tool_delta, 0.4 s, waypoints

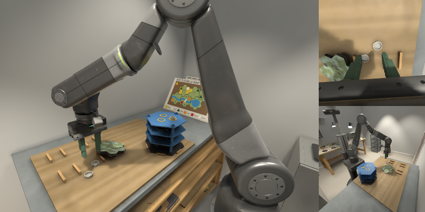R -228 337 462, 0 100 0, -66 0 -75, 40. Base. Camera 458, 2 32 95, 100 -5 0

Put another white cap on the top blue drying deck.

R495518559499500500500 B500500500
